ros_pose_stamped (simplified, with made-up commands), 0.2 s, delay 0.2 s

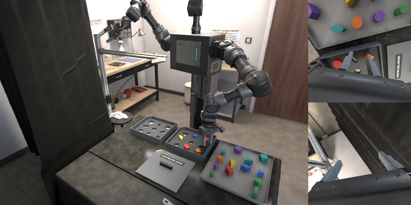R 528 -471 657, 60 -62 -50, 80 44 41, 110. L 373 370 94, 0 0 -100, 97 -23 0, 40. Base. Camera 1201 874 815, -58 -69 -43, -75 66 -4
right_pose: {position: {x: 0.5280, y: -0.4714, z: 0.6570}, orientation: {x: 0.522, y: 0.691, z: -0.078, w: 0.494}}
right_gripper: {position: 0.1100}
left_pose: {position: {x: 0.3732, y: 0.3696, z: 0.0941}, orientation: {x: -0.783, y: -0.622, z: 0.001, w: 0.001}}
left_gripper: {position: 0.0398}
base: {forward: 0.0000, left: 0.0000, turn_left: 0.000}

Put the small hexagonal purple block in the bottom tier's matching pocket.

right_pose: {position: {x: 0.5282, y: -0.4714, z: 0.6569}, orientation: {x: 0.522, y: 0.690, z: -0.078, w: 0.494}}
left_pose: {position: {x: 0.4183, y: 0.4550, z: 0.0891}, orientation: {x: -0.727, y: -0.687, z: -0.001, w: 0.001}}
